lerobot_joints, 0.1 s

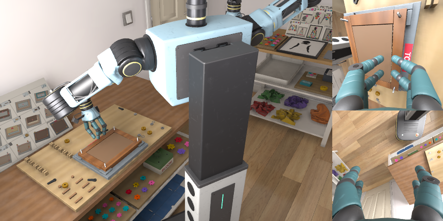R joints 20 115 -13 126 -66 83 118, 341 -369 425, 0 0 -100, 0 100 0, 112, tips 19 -66 131, 19 66 131, -19 66 131, -19 -66 131. L joints 24 58 -48 89 74 -85 -132, 357 332 97, -31 -15 -94, 83 44 -34, 15, tips 19 16 131, 19 -16 131, -19 -16 131, -19 16 131. Torso joints 830. Base. Camera -734 470 904, 76 -34 -55, -43 -90 -4
{"right_j1.pos": 20.0, "right_j2.pos": 115.0, "right_j3.pos": -12.9, "right_j4.pos": 126.3, "right_j5.pos": -65.8, "right_j6.pos": 83.1, "right_j7.pos": 117.6, "right_grip.pos": 100, "right_thumb_x.pos": 18.6, "right_thumb_y.pos": -65.9, "right_thumb_z.pos": 131.1, "right_index_x.pos": 18.6, "right_index_y.pos": 65.8, "right_index_z.pos": 131.2, "right_middle_x.pos": -18.6, "right_middle_y.pos": 65.8, "right_middle_z.pos": 131.2, "right_ring_x.pos": -18.6, "right_ring_y.pos": -65.8, "right_ring_z.pos": 131.2, "left_j1.pos": 23.6, "left_j2.pos": 57.5, "left_j3.pos": -47.8, "left_j4.pos": 88.8, "left_j5.pos": 74.3, "left_j6.pos": -85.3, "left_j7.pos": -131.6, "left_grip.pos": 13, "left_thumb_x.pos": 18.8, "left_thumb_y.pos": 15.5, "left_thumb_z.pos": 130.8, "left_index_x.pos": 18.6, "left_index_y.pos": -15.6, "left_index_z.pos": 130.7, "left_middle_x.pos": -18.6, "left_middle_y.pos": -16.1, "left_middle_z.pos": 130.6, "left_ring_x.pos": -18.6, "left_ring_y.pos": 15.6, "left_ring_z.pos": 130.7, "t1.pos": 829.5, "forward.pos": 0.0, "left.pos": 0.0, "turn_left.pos": 0.0}

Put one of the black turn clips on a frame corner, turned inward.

{"right_j1.pos": 19.7, "right_j2.pos": 114.9, "right_j3.pos": -12.7, "right_j4.pos": 126.2, "right_j5.pos": -65.9, "right_j6.pos": 83.1, "right_j7.pos": 117.7, "right_grip.pos": 100, "right_thumb_x.pos": 18.6, "right_thumb_y.pos": -65.8, "right_thumb_z.pos": 131.2, "right_index_x.pos": 18.6, "right_index_y.pos": 65.7, "right_index_z.pos": 131.2, "right_middle_x.pos": -18.6, "right_middle_y.pos": 65.7, "right_middle_z.pos": 131.2, "right_ring_x.pos": -18.6, "right_ring_y.pos": -65.7, "right_ring_z.pos": 131.2, "left_j1.pos": 16.7, "left_j2.pos": 68.6, "left_j3.pos": -46.5, "left_j4.pos": 109.1, "left_j5.pos": 63.6, "left_j6.pos": -73.7, "left_j7.pos": -117.7, "left_grip.pos": 14, "left_thumb_x.pos": 18.8, "left_thumb_y.pos": 15.7, "left_thumb_z.pos": 130.9, "left_index_x.pos": 18.6, "left_index_y.pos": -16.6, "left_index_z.pos": 130.9, "left_middle_x.pos": -18.6, "left_middle_y.pos": -16.7, "left_middle_z.pos": 130.7, "left_ring_x.pos": -18.6, "left_ring_y.pos": 15.6, "left_ring_z.pos": 130.7, "t1.pos": 829.5, "forward.pos": -0.2, "left.pos": 0.1, "turn_left.pos": 0.0}
